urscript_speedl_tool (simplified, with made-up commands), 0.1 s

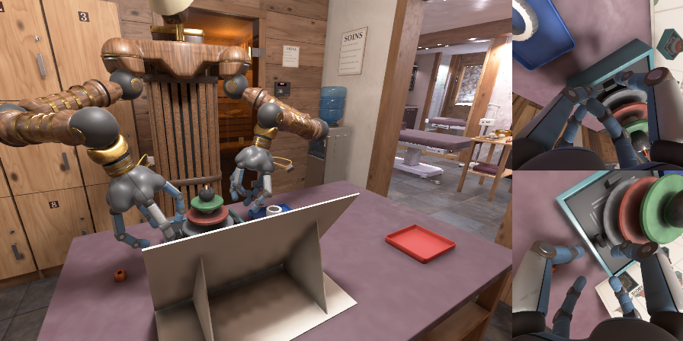R -239 338 531, 28 94 19, 68 -5 -73, 72, tips 0 -46 179, 45 0 179, 0 46 179, -46 0 179. L -36 338 704, -29 94 -20, 68 5 -74, 77, tips 0 55 179, 12 0 180, 0 -42 179, 11 0 146. Base. Camera 469, 0 32 95, 100 -1 0

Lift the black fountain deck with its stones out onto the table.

right: speedl(in_tool([0.000, 0.000, 0.000, 0.00, 0.00, 0.00]), a=5)
right: rq_move(162)
right: set_thumb([0.000, 0.000, 0.000])
right: set_index([0.000, 0.000, 0.000])
right: set_middle([0.000, 0.000, 0.000])
right: set_ring([0.000, 0.000, 0.000])
left: speedl(in_tool([0.000, 0.000, 0.000, 0.00, 0.00, 0.00]), a=5)
left: rq_move(154)
left: set_thumb([0.000, 0.000, 0.000])
left: set_index([0.000, 0.000, 0.000])
left: set_middle([0.000, 0.000, 0.000])
left: set_ring([0.034, 0.000, -0.050])
set_base([0.000, 0.000, 0.00])
